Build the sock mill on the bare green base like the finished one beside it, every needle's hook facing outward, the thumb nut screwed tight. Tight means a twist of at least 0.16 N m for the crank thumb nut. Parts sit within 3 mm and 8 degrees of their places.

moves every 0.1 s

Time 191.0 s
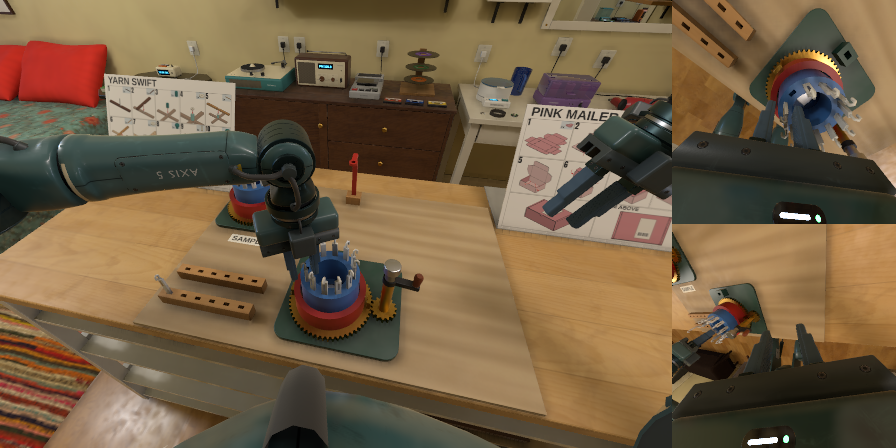C543 R581569326461592502591539486034e631535258 L486595322502600501595498532024e413538300 E494543

L500458500
L497447501500498500500
L491444501500493500500
L478451502500488500500
L463462503500485501500
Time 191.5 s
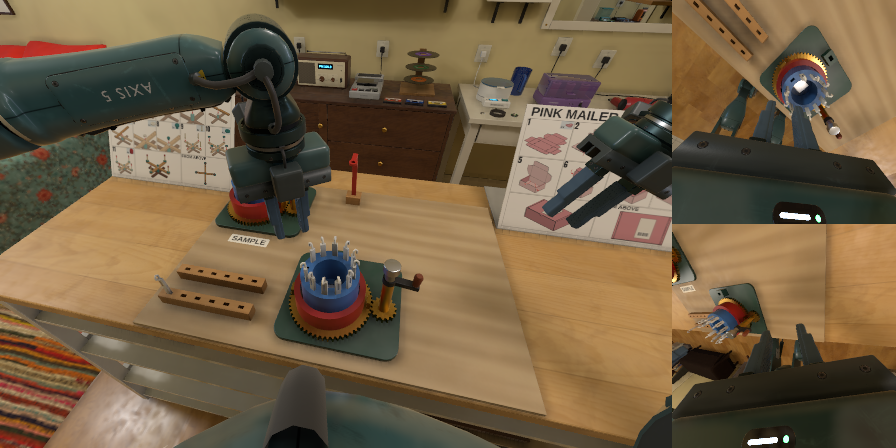C543 R581569326461592502591539486034e630535258 L482570323503600501591497541024e410526297 E494543

L450477504500483501500
L444492505500482501500
L442503505499481500500
L442508504499480501500
L442510504499480501500e465507470
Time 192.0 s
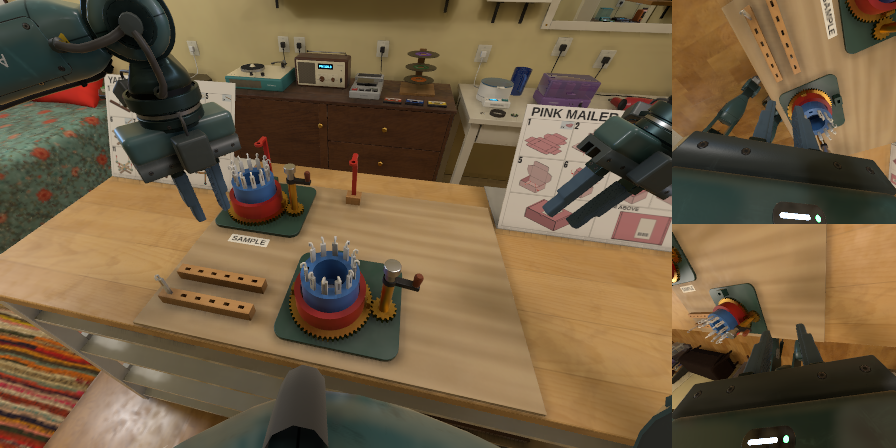C543 R581569326461592502591539486034e631535258 L453566325502600501573498569024e390527284 E494543

L442512505500480501500e469508470
L444517505500480501500e472510470
L447524504499480501500e477513473
L455534503499481501500e481515476
L464544503500482501500
